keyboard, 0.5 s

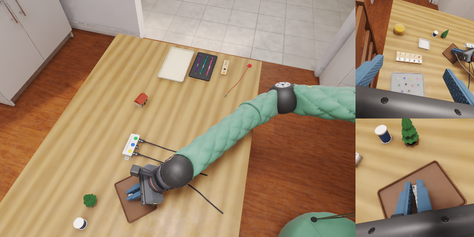R -149 741 191, -71 69 -12, -17 0 99, 9. L -7 483 -202, -68 63 38, 41 -9 91, 110. Camera 769, 0 84 54, 100 0 0

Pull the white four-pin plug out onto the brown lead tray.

R> a1 f6 x9
